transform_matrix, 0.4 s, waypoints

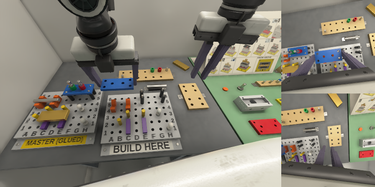R 369 -267 1020, 0 0 -100, -39 -92 0, 23. L 417 10 993, 27 -3 -96, -14 -99 -1, 113. Base. Head -12 51. Camera 144 -16 1253, 61 -13 -78, -21 -98 0
right matrix: 0.922 -0.387 0.005 0.369 -0.387 -0.922 0.002 -0.267 0.004 -0.004 -1.000 1.020; gripper: 0.023
left matrix: 0.953 -0.137 0.269 0.417 -0.133 -0.991 -0.032 0.010 0.271 -0.005 -0.963 0.993; gripper: 0.113
base: 0.000 0.000 0.000
head: -0.210 0.894

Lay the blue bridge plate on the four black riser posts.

right matrix: 0.922 -0.387 0.000 0.342 -0.387 -0.922 -0.002 -0.335 0.001 0.002 -1.000 1.034
left matrix: 0.951 -0.137 0.275 0.404 -0.133 -0.990 -0.035 -0.081 0.277 -0.003 -0.961 0.976; gripper: 0.104
head: -0.215 0.891
